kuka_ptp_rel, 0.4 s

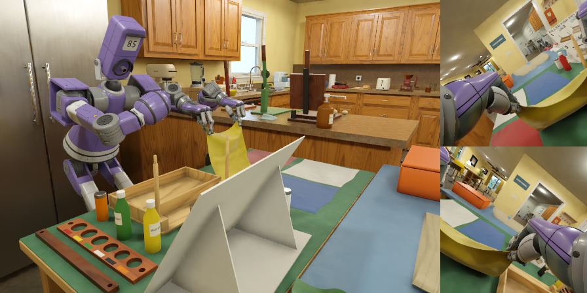R joints 107 7 -64 95 14 -95 64, 633 69 190, 42 0 -91, 91 0 42, 0, tips 15 40 125, 24 49 125, 7 50 126, -10 43 56. L joints 89 57 -36 111 40 -69 40, 633 277 191, 42 0 -91, -91 0 -42, 0, tips 17 -40 126, 20 -51 126, 7 -45 63, -10 -43 56. Torso joints 319. Base. Camera 1345 -767 424, -60 76 -26, 79 62 1

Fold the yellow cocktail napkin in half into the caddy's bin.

R: PTP_REL {A1 3.47, A2 -0.24, A3 1.85, A4 -1.16, A5 -0.12, A6 0.47, A7 -2.10}
L: PTP_REL {A1 4.75, A2 -2.44, A3 0.79, A4 -1.72, A5 -0.19, A6 -1.91, A7 -1.88}
L: GRIP(0.4)
